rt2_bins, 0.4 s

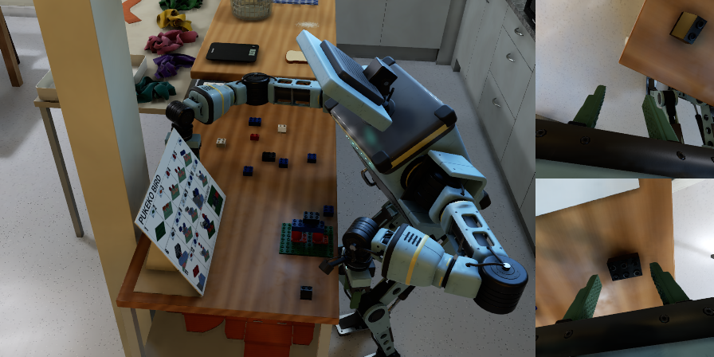R 631 -352 47, -1 -1 -100, 91 -42 0, 68. L 361 354 72, 0 0 -100, -23 -97 0, 52. Base. Camera 883 1119 1164, -28 -73 -62, -94 34 1

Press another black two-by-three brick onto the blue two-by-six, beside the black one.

0 128 127 124 128 128 128 97 128 128 128 128 128 128 134 128 128 128
